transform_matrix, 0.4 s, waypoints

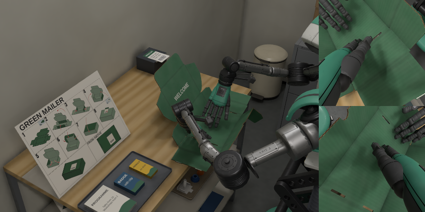R 480 -80 835, 13 -34 -93, -5 93 -35, 30, tips 55 104 74, 27 143 97, 4 154 102, -17 145 97, -40 123 85. L 477 196 824, -6 31 -95, 1 95 31, 29, tips 56 -104 74, 26 -143 97, 9 -153 102, -17 -145 97, -39 -121 88. Base. Camera -69 1288 1954, 43 -67 -60, -85 -53 -1
right matrix: -0.991 -0.049 0.126 0.480 -0.090 0.934 -0.345 -0.080 -0.101 -0.353 -0.930 0.835; gripper: 0.030; thumb: 0.055 0.104 0.074; index: 0.027 0.143 0.097; middle: 0.004 0.154 0.102; ring: -0.017 0.145 0.097; little: -0.040 0.123 0.085
left matrix: -0.998 0.012 -0.063 0.477 -0.008 0.950 0.311 0.196 0.063 0.311 -0.948 0.824; gripper: 0.029; thumb: 0.056 -0.104 0.074; index: 0.026 -0.143 0.097; middle: 0.009 -0.153 0.102; ring: -0.017 -0.145 0.097; little: -0.039 -0.121 0.088
base: 0.000 0.000 0.000

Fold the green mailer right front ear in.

right matrix: -0.991 -0.049 0.125 0.481 -0.090 0.935 -0.342 -0.084 -0.100 -0.350 -0.931 0.806; thumb: 0.056 0.104 0.074; middle: 0.005 0.154 0.102; ring: -0.017 0.145 0.098; little: -0.039 0.123 0.085
left matrix: -0.997 -0.002 -0.074 0.472 -0.029 0.931 0.363 0.196 0.068 0.364 -0.929 0.840; gripper: 0.020; index: 0.026 -0.143 0.096; middle: -0.002 -0.134 0.118; ring: -0.017 -0.144 0.098; little: -0.040 -0.123 0.085
